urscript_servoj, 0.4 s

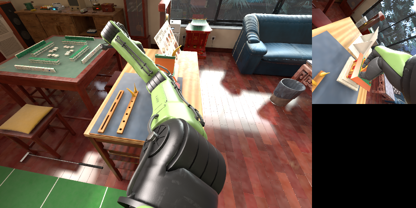R joints 40 61 75 -113 35, 377 -678 232, -38 -11 -92, 12 -99 6, 7, tips 15 31 125, 15 63 126, 6 43 74, -10 40 66. Torso joints 681. Base. Head -70 46. Camera 64 -76 600, 24 -65 -72, -94 -34 -1
servoj([0.6909, 1.0571, 1.3031, -1.9771, 0.6159])
rq_move(236)
set_thumb([0.015, 0.031, 0.125])
set_index([0.015, 0.063, 0.126])
set_middle([0.006, 0.043, 0.074])
set_ring([-0.010, 0.040, 0.066])
set_torso([0.681])
set_base([0.000, 0.000, 0.0000])
set_head([-1.2212, 0.8040])

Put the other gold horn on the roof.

servoj([0.5388, 0.9010, 1.3681, -1.9447, 0.8246])
set_base([0.000, 0.000, -0.0001])
set_head([-1.2195, 0.8040])
